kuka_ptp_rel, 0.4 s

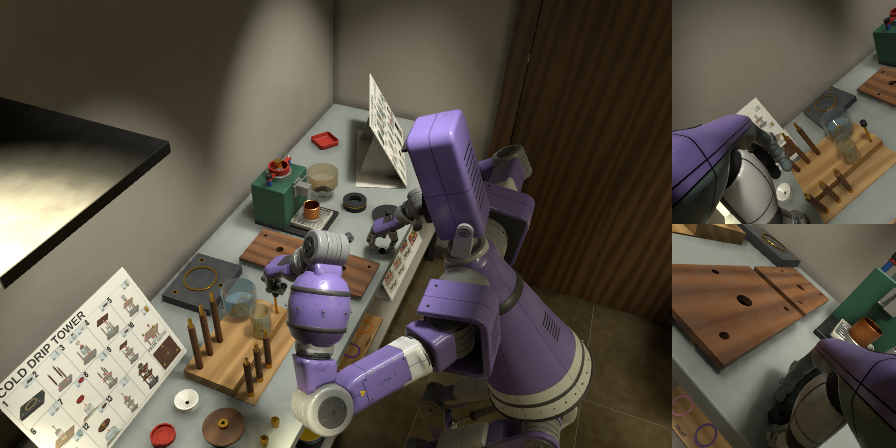R joints 126 95 -127 120 54 -28 27, 404 -364 18, 0 0 -100, 96 26 0, 24, tips 15 27 124, 23 65 126, 6 67 125, -10 40 66. L joints 108 60 -24 125 85 -115 44, 418 250 384, 0 0 -100, -99 15 0, 43, tips 15 -18 124, 24 -75 126, 6 -76 125, -10 -40 66. Torso joints 367. Base. Camera -20 1029 1313, 30 -71 -64, -92 -40 1

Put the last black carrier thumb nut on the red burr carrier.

R: PTP_REL {A1 -0.10, A2 -0.25, A3 -0.16, A4 -0.20, A5 -0.30, A6 0.24, A7 0.36}
R: GRIP(1.5)
R: SET_thumb({thumb_x -0.2, thumb_y 2.5, thumb_z 0.1})
R: SET_index({index_x 0.2, index_y -5.3, index_z -0.7})
R: SET_middle({middle_x 0.0, middle_y -7.6, middle_z -0.4})
L: GRIP(42.1)
